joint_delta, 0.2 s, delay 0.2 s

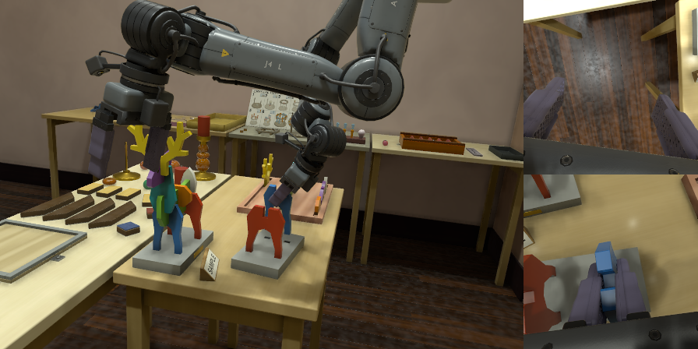R joints 33 10 -109 85 -33 -89 -36, 261 -34 122, 54 -25 -80, -16 -97 20, 15. L joints 1 4 11 105 58 -97 93, 424 400 284, 22 1 -98, -33 -94 -8, 94. Torso joints 736. Base. Camera 77 986 452, 21 -94 -25, -97 -23 6

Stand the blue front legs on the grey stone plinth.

R509481470474509522509485 L500500501500500500499500 B500500500
